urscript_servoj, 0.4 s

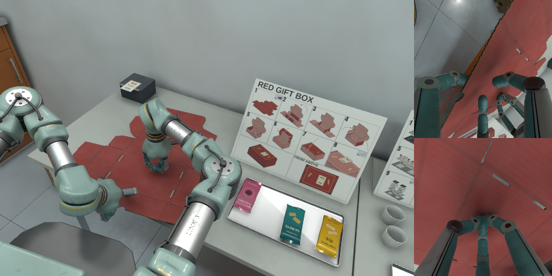R joints 90 13 -86 77 -129 114 27, 555 -36 17, 1 1 -100, -100 1 -1, 0, tips 0 -6 146, 5 2 146, -5 2 146. L joints 102 10 -106 138 -160 119 149, 405 31 23, 59 5 -81, 40 85 34, 39, tips 0 26 132, 27 -15 134, -23 -13 133. Torso joints 190. Base. Camera -19 -334 746, 72 17 -67, 28 -96 6
servoj([1.5703, 0.2334, -1.5061, 1.3450, -2.2463, 1.9906, 0.4637]) # right
rq_move(255) # right
set_thumb([0.000, -0.006, 0.146]) # right
set_index([0.005, 0.002, 0.146]) # right
set_middle([-0.005, 0.002, 0.146]) # right
servoj([1.7785, 0.1666, -1.8548, 2.4021, -2.7845, 2.0844, 2.5938]) # left
rq_move(184) # left
set_thumb([0.000, 0.026, 0.132]) # left
set_index([0.027, -0.015, 0.134]) # left
set_middle([-0.023, -0.013, 0.133]) # left
set_torso([0.190])
set_base([0.000, 0.000, 0.0000])

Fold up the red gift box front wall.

servoj([1.5445, 0.2306, -1.5153, 1.3356, -2.2567, 1.9711, 0.4661]) # right
rq_move(168) # right
set_thumb([0.000, 0.024, 0.124]) # right
set_index([-0.032, -0.019, 0.108]) # right
set_middle([0.032, -0.019, 0.108]) # right
servoj([1.8158, 0.2437, -1.7288, 2.2613, -2.5744, 2.0072, 2.3979]) # left
rq_move(210) # left
set_index([0.019, -0.012, 0.131]) # left
set_middle([-0.023, -0.013, 0.132]) # left
